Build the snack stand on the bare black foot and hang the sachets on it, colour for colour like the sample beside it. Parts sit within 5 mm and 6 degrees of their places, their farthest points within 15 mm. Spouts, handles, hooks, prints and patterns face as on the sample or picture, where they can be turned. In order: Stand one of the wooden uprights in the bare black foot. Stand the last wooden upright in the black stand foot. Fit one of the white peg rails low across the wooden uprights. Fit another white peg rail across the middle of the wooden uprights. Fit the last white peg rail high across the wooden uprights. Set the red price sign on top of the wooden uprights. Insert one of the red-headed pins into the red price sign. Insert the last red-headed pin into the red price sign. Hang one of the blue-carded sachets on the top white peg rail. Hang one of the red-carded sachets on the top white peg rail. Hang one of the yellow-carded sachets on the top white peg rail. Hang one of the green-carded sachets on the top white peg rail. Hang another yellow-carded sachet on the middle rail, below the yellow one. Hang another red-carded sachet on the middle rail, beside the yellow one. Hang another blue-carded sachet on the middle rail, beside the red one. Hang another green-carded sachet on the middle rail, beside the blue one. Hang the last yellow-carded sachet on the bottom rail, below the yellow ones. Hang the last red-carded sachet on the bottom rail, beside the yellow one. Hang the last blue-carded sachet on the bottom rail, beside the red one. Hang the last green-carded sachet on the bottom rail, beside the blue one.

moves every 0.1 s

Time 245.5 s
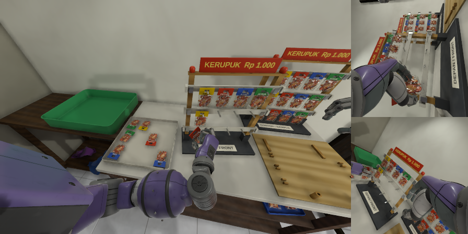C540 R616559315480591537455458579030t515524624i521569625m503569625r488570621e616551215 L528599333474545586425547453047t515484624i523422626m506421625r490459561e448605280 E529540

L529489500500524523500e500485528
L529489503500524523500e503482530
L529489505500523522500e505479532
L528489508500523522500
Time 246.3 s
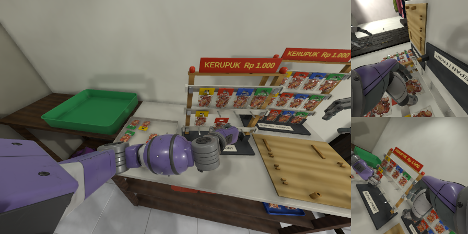C540 R616560315480591537455458579030t515524624i521569625m503569625r488570621e616551215 L548592341501537593400500501047t515484624i523422626m506421625r490459561e451589303 E529540

L500500504
hold
hold
L500501507500501499500
L499502513
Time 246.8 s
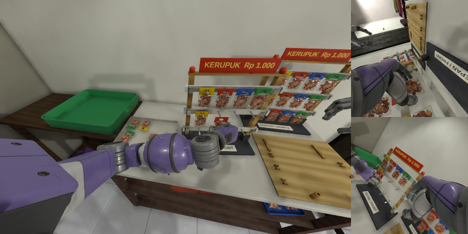C540 R616560315480591537455458579030t515524624i521569625m503569625r488570621e616551215 L548593342501538593400501501047t515484624i523422626m506421625r490459561e451589304 E529540

L499501515500500499500
L500499513
L500499513
L500500513
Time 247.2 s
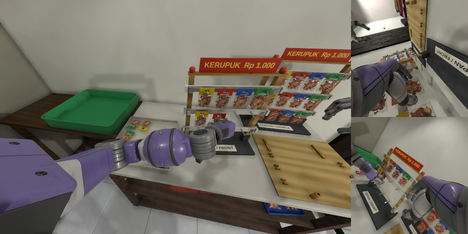C540 R616560315480591537455458579030t515524624i521569625m503569625r488570621e616551215 L547593348502538593400501501047t515484624i523422626m506421625r490459561e450587305 E529540

L500502511
L500503508
L500503504
hold
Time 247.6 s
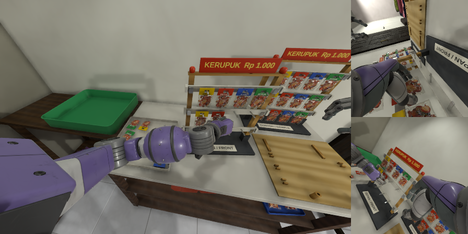C540 R616560315480591537455458579030t515524624i521569625m503569625r488570621e616551215 L547594352502538593400502501047t515484624i523422626m506421625r490459561e449586306 E529540

Lt501496500i500502499m500503500
hold
hold
L501500500
Lt501497500i500501500m500502500
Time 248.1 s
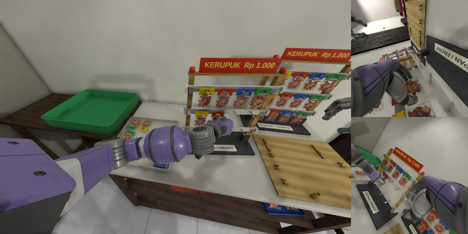C540 R616560315480591537455458579030t515524624i521569625m503569625r488570621e616551215 L548594352502537593400502501046t515484624i524423625m506422625r490459561e450586305 E529540

L501500499t500499500m500501500
Lt500501500i500499500m500499500
Lt500501500i500498500m500498500
Lt500502500i500497500m500497500
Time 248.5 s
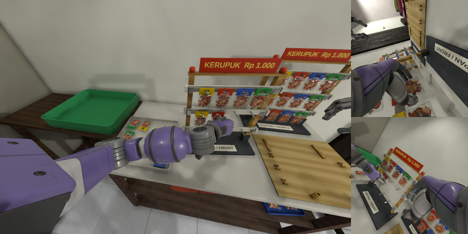C540 R616560315480591537455458579030t515524624i521569625m503569625r488570621e616551215 L548594352502538593400501501049t515485624i524422625m506420625r490459561e450587305 E529540

Lt500503500i500497500m500497500
Lm500497500
Lt500503500i500498500m500499500r500501502
Lr500501504
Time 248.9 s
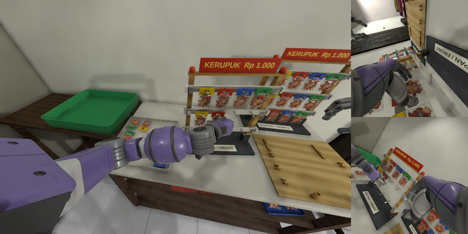C540 R616560315480591537455458579030t515524624i521569625m503569625r488570621e616551215 L548594352502538593400502501055t515488624i524419625m506417625r490459562e450587305 E529540

hold
L500500499r500500503
L500499490i500499501
L499498478
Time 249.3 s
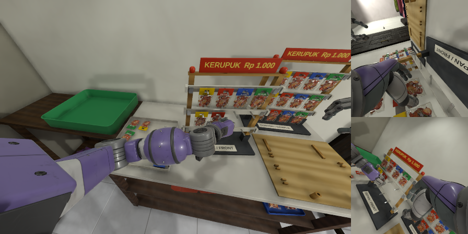C540 R616560315480591537455458579030t515524624i521569625m503569625r488570621e616551215 L548593349502538593400502501056t515489624i524417625m506418625r490460566e450587305 E529540

L494498465499498498500e500511490
L487499460499493495500e498517483
L473504470498485488500e491523474
L459509486497477482500e482525467
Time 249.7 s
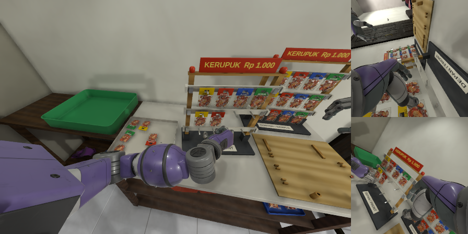C540 R616559315479591537455458579030t515524624i521569625m503569625r488570621e616551215 L539594335493541591402514486056t515489624i524417626m506418625r490460566e448594298 E529540

L452512496497474480500e479522465
L450512499497473479500e480518466
L449512500497472478500e482515468
L449512501497472479500e484512470
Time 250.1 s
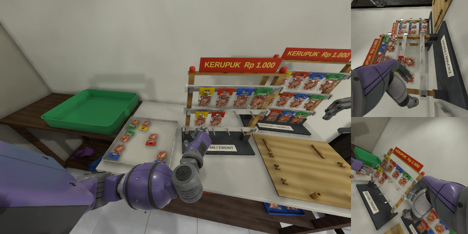C540 R616559315479591537455458579030t515524624i521569625m503569625r488570621e616551215 L517600334473551582424541450056t515489624i524417626m506418625r490460566e439601284 E529540

L451511501497472479500e487509473
L451511501497472479500
L449511502497472479500
L449511502497472480500
